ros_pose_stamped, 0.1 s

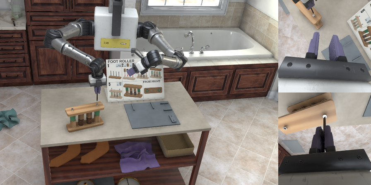R 555 -117 245, -1 0 -100, -25 97 0, 5. L 554 78 381, -24 -69 -68, -85 49 -19, 26. Base. Camera 2155 -98 1281, -83 12 -54, 9 99 9
right_pose: {position: {x: 0.5549, y: -0.1173, z: 0.2451}, orientation: {x: 0.124, y: -0.992, z: -0.002, w: 0.003}}
right_gripper: {position: 0.0055}
left_pose: {position: {x: 0.5539, y: 0.0779, z: 0.3808}, orientation: {x: 0.429, y: -0.810, z: 0.271, w: 0.293}}
left_gripper: {position: 0.0258}
base: {forward: 0.0000, left: 0.0000, turn_left: 0.000}

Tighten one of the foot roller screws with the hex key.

right_pose: {position: {x: 0.5558, y: -0.1179, z: 0.2421}, orientation: {x: 0.138, y: -0.990, z: -0.004, w: 0.003}}
right_gripper: {position: 0.0000}
left_pose: {position: {x: 0.5539, y: 0.0778, z: 0.3809}, orientation: {x: 0.429, y: -0.810, z: 0.271, w: 0.293}}
base: {forward: 0.0000, left: -0.0001, turn_left: 0.000}
